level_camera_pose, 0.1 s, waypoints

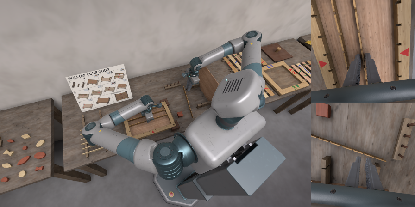R 280 962 736, 0 100 0, -33 0 94, 14. L -39 1036 485, 0 100 0, 33 0 -94, 14. Base. Camera 1904, 2 85 52, 100 -2 0
R570740434500600500467500594014 L490759371500600500533500406014 B500500500

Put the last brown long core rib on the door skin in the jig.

R570741432500600500449500586029 L489751371500600500534500406014
